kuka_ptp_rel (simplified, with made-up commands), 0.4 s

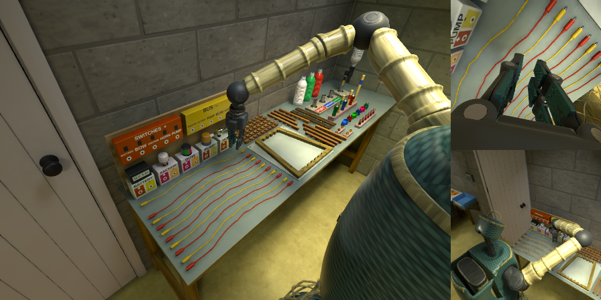R joints 119 27 53 105 -68 -63 126, 714 -55 161, -2 1 -100, -89 -46 1, 20. Torso joints 621. Camera 100 458 762, 63 -46 -63, -59 -81 1

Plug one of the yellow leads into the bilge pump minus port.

PTP_REL {A1 -5.17, A2 0.73, A3 -4.60, A4 -7.20, A5 -1.51, A6 4.69, A7 8.72}
